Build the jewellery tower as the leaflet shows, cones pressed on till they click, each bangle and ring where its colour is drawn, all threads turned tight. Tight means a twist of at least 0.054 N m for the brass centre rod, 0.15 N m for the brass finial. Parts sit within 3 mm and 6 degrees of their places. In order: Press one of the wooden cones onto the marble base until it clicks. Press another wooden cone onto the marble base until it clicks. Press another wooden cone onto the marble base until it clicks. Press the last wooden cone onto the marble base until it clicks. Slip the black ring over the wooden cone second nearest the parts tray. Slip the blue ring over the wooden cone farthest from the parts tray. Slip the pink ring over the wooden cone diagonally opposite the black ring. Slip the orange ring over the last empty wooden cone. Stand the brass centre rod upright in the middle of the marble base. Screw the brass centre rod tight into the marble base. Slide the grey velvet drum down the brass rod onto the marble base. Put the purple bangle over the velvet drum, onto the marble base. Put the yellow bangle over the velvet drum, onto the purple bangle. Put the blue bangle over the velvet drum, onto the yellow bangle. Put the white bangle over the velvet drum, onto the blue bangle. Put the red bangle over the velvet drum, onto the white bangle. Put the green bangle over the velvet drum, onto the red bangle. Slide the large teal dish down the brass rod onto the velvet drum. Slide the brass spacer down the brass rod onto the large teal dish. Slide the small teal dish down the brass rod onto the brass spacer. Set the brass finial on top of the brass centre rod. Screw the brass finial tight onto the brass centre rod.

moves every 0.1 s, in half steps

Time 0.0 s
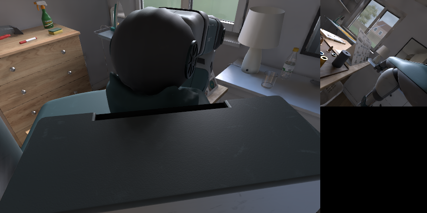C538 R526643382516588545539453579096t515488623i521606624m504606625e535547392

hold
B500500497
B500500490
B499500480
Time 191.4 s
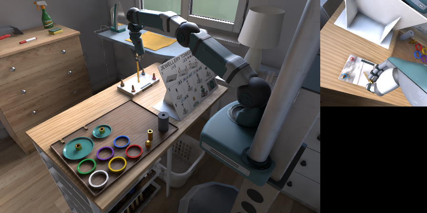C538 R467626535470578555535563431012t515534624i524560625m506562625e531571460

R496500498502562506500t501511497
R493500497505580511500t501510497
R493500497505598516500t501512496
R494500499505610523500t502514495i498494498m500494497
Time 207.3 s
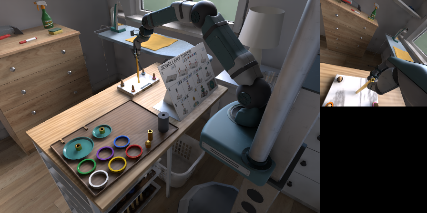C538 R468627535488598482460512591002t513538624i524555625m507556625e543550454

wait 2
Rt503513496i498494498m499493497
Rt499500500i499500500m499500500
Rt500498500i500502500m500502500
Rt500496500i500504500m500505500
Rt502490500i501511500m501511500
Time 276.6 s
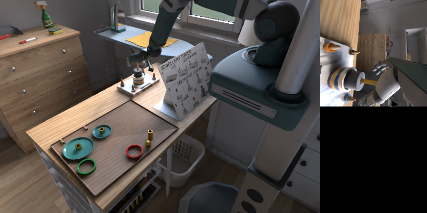C538 R467638535502573568401492511080t515499624i524595625m506594625e528528464

R502388499
R501390497
R494406475499496498500
R486432438499492498500
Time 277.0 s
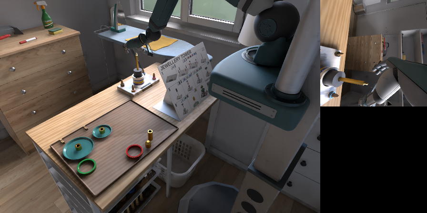C538 R466617531501573568401493509080t515499624i524595625m506594625e532509459

R481462408497488499500
R480484391498486501500
R482500388498484501500
R486510385497484499500
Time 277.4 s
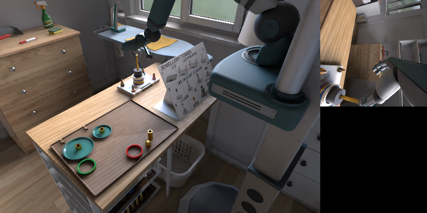C538 R462614508493574567400492499080t515499624i524595625m506594625e530499449

R489516383497484499500
R492518384497482499500
R495522385497482499500
R495524385497482499500
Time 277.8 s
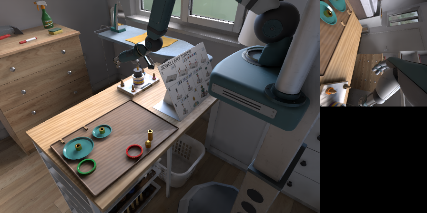C538 R461618484486575565401493486080t515499624i524595625m506594625e526496441

R497526385497482499500
R500528386497480499500
R505530385498480501500
R507534386498480501500
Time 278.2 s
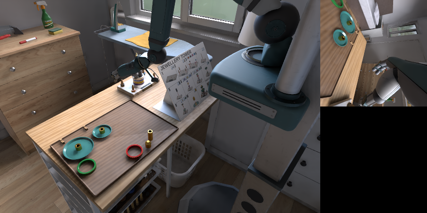C538 R462624461477575561404492473080t515499624i524595625m506594625e520497432

R509536388497480499500
R509538388499478498500
R513540387499478498500
R516542388497478499500
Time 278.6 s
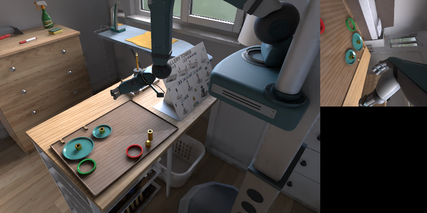C538 R464632438468576557409493459080t515499624i524595625m506594625e514502423

R518544391497478499500
R519546393497478499500
R523550395499476498500
R526556396499476498500
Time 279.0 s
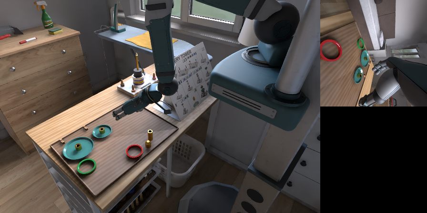C538 R469642416460577550417493445080t515499624i524595625m506594625e507511411

R526560400497478499500
R528566406497478499500
R525570420498480501500
R520570439500484500500
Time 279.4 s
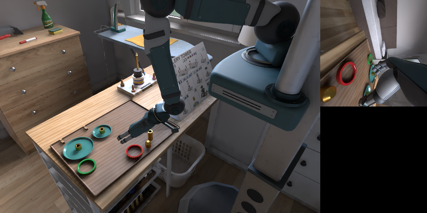C538 R474656399454577543426493433080t515499624i524595625m506594625e503525398

R514558463
R507538481499496498500
R502520492
hold
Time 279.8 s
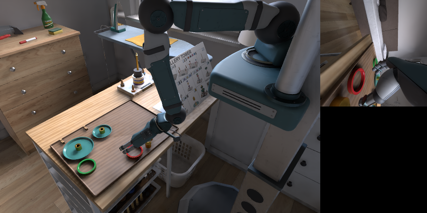C538 R475663395453578542428493431080t515499624i524595625m506594625e502534394

hold
hold
hold
R503514501
R503530501
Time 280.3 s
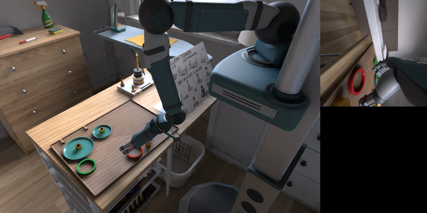C538 R475664395453578541428493431080t515499624i524595625m506594625e501536394

R503534501
R500528500
R500522500
R502520499
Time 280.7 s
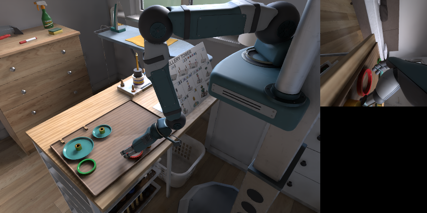C538 R475670395453578542428493431080t515499624i524595625m506594625e501542394

hold
hold
Rt502499500
hold
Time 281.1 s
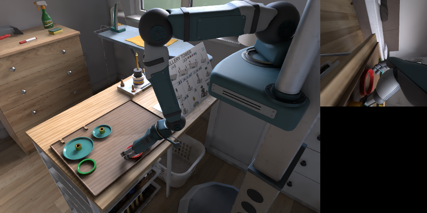C538 R475672395453578542428493431079t514500624i524595625m506594625e501543394

Rt502505500i500493500m500495500
R500502500t501505500
Rt500505500i500494500m500495500
R498500501t500505500i500496500m500495500
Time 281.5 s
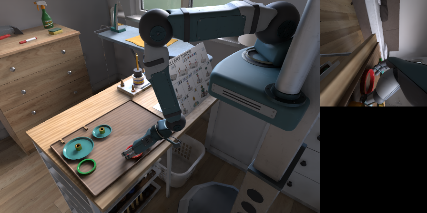C538 R475672395453578541428493431070t515504624i524589625m506590626e501544394

Rt500503500i500497500m500499499
Rt501506501i500495501m500499500
Rt501510501i500493501m500498500
Rt501511500
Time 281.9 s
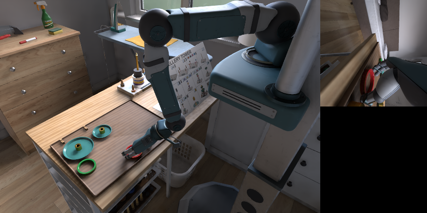C538 R475672395453578542428493431067t515506625i524589626m506586625e501543394

R500498500m500497500
R500480500i499492500
R499458503i499491500
R496434517500504500500
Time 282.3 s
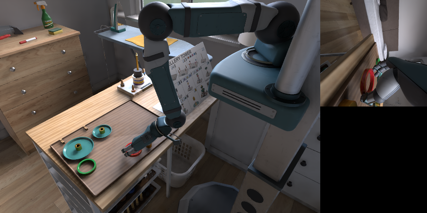C538 R475666396453578542428493431065t515507625i524589626m506584625e501539394

R488418534500510500500
R481414555500514500500
R476420570500518500500
R475428583500520500500
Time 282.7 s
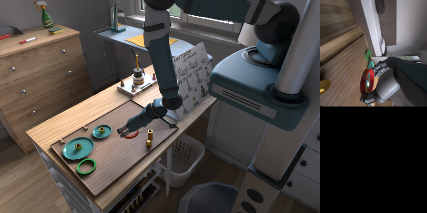C538 R471649407458578546421493439065t515507625i524589626m506584625e503522402

R475434590501522502500
R478442595501522502500
R477446598500522500500
R479450601500522500500
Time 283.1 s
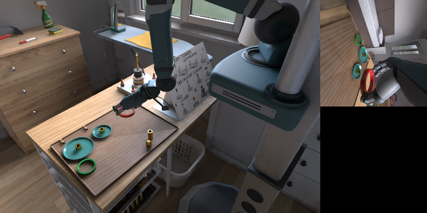C538 R466637426465578552412493453065t515507625i524589626m506584625e509509414

R481452603500522500500
R484456605500522500500
R485458607500522500500
R488462607500522500500
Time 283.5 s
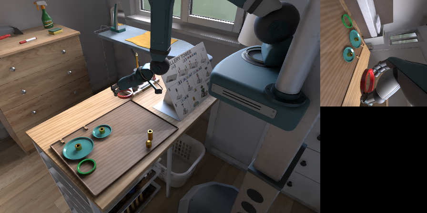C538 R463628448474578557406493467065t515507625i524589626m506584625e515500424

R489464609500520500500
R492466610502520499500
R495466610501520502500
R498470611501520502500
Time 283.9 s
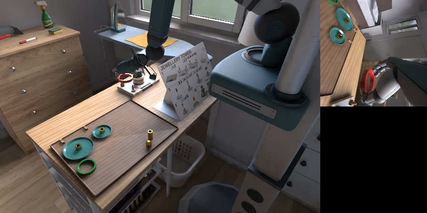C538 R461621470482578560402492481065t515507625i524589626m506584625e522496434

R499472610500518500500
R500474612500518500500t502509500
R503474612500518500500
R508476612500518500500
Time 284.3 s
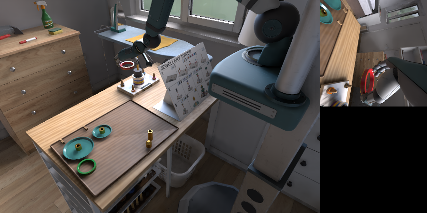C538 R461616493491578562400493494065t516507625i524589626m506584625e527496442

R509478611500516500500
R512482611502516499500
R515484612500516500500
R516488611501516502500
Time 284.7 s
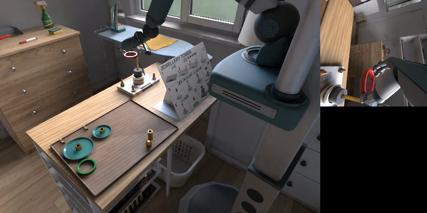C538 R463612516499578562400493506065t516506625i524589626m506584625e531498450

R519492607501516502500
R520500594500514500500
R519506574500510500500
R512512545502506499500
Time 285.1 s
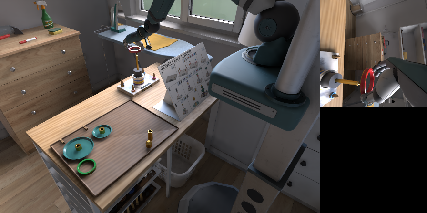C538 R467613533504578562401493515065t516506625i524589626m506584625e533504457

R507512522
R503508508
R502502503501500502500
hold
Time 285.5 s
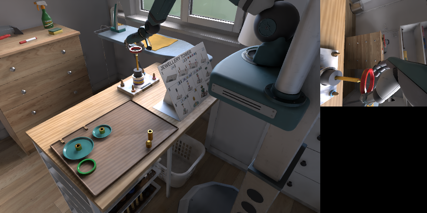C538 R467614535504578563401493516065t516506625i524589626m506584625e533506459

R502500499
R500502500500500500500
R501514497
R501534497
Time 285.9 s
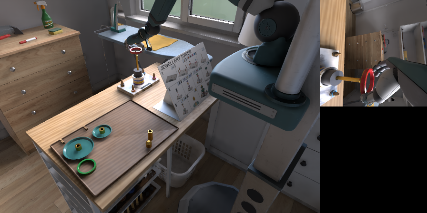C538 R467616535504578563401493516065t516506625i524589626m506584625e533507459

R501558497
R502576499
R502590499
R500594500
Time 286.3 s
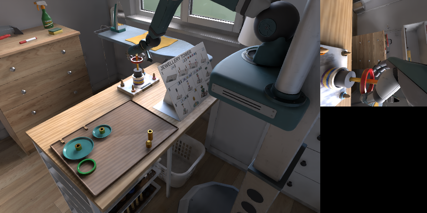C538 R468633535504578563401493516065t516506625i524589626m506584625e530518462

R499596498
R499592498
R501576497
R499558498
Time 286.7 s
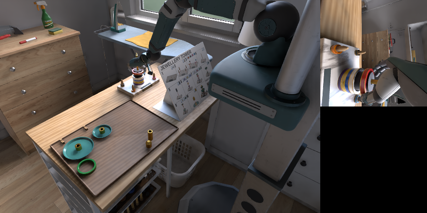C538 R468650535504578563401493516065t516506625i524589626m506584625e528534465

R499536498
R499522498
hold
hold
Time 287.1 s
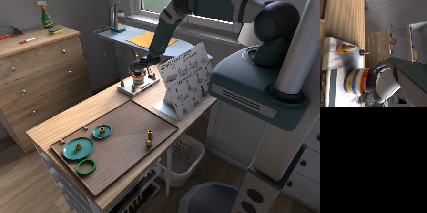C538 R468654535504578563401493516065t516506625i524589626m506584625e528539465

hold
R500500500t501507500i499494500
Rt500502500i500498500
Rt500499500i500501500m500501500
Rt500497500i500503500m500504500
Rt500495500i500505500m500506500
Rt500493500i500506500m500509500
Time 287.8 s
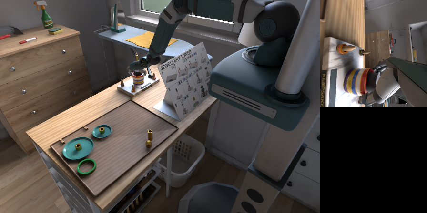C538 R467654535504578563401493516074t516502625i524594625m506589625e528539465

Rt500496500i500502500
hold
R500496500t499500500
R500480500
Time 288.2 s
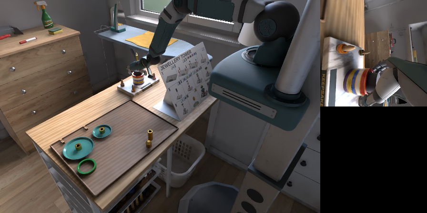C538 R467654535504578563401493516080t515499625i524595625m506594625e528539465

R500456500
R502426499
R500404500
R500392500
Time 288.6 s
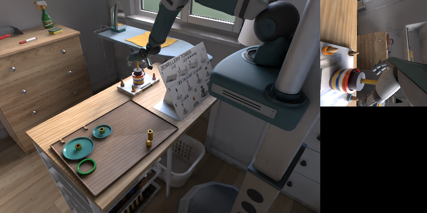C538 R467637534504578563401493515080t515499625i524595625m506594625e529526464

R500392500
R500404493
R495422482498498501500
R486452449497494499500
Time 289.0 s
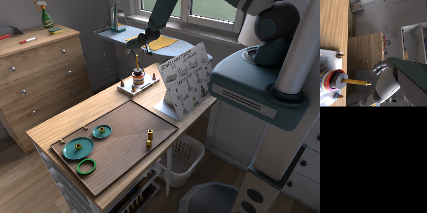C538 R467619531503578563401492514080t515499625i524595625m506594625e532510459

R478478417496490500500
R475494398494488502500
R473502391494488502500
R472508390494486502500
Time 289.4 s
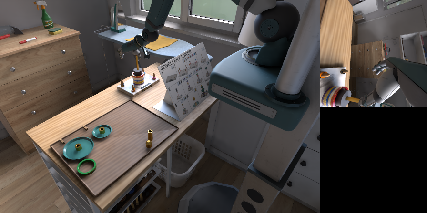C538 R461618510497580560401492506080t515499625i524595625m506594625e529502451

R469510389494486502500
R468512387494484502500
R468514387494484502500
R471516388493484500500
